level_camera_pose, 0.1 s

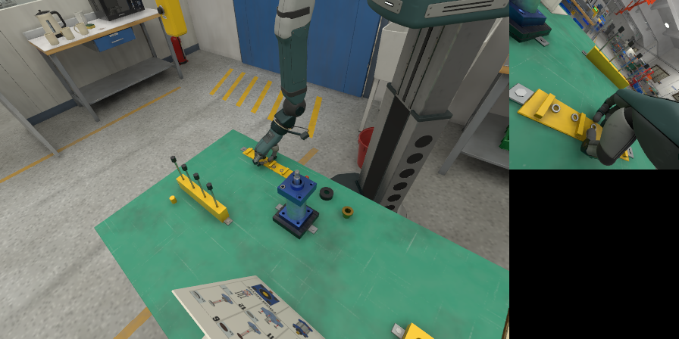R -29 645 642, -11 99 5, -87 -7 -50, 7, tips 18 31 106, 18 63 108, 7 43 74. Base. Camera 645, -8 72 69, 99 11 0
R493661411489599505413493450007t500500500i500500500m500500500 B500500500

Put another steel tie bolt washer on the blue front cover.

R493661411489599505414493450008t499499501
